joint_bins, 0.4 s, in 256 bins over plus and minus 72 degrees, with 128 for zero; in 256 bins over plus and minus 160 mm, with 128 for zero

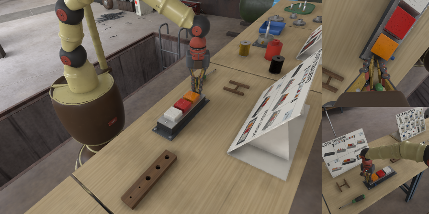R joints -20 19 23 81 0 57 78, 622 212 67, 0 0 -100, -84 -54 0, 8. Torso joints 73. Base. Camera 1005 -461 628, -51 56 -65, 78 62 -8

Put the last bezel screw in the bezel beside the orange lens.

128 129 128 126 128 129 201 26 128 128 128 128
